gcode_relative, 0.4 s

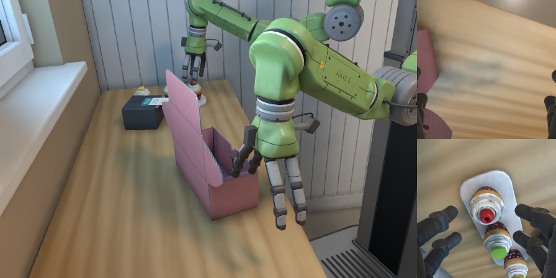R 413 -536 901, 13 -10 -99, 57 82 0, 66, tips 18 -41 147, 18 41 147, -18 41 147, -18 -41 147. L 548 241 927, 10 0 -99, -1 100 0, 126, tips 18 83 143, 18 -83 143, -18 -82 143, -18 82 143. Base. Camera 816 722 1326, -29 -84 -46, -93 36 -6

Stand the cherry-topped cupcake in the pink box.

T1 G91 G1 X1.8 Y-0.2 Z-44.9 A-0.1 B-0.2 C0.0 S65.8
T2 G91 G1 X0.0 Y0.0 Z0.0 A0.0 B0.0 C0.0 S125.8
